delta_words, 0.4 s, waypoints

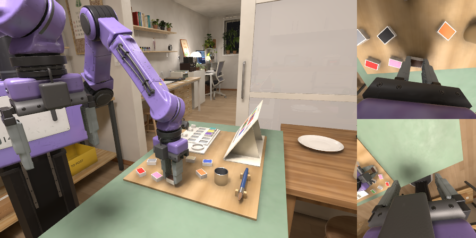R -209 141 299, 0 100 0, -68 0 -73, 94. L -35 337 484, 0 100 0, 75 0 -66, 31. Base. Camera 371, -2 31 95, 100 5 0

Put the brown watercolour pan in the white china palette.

R right 0 L right 27 up 35 away 57 ccw 3 close 7 B500500500
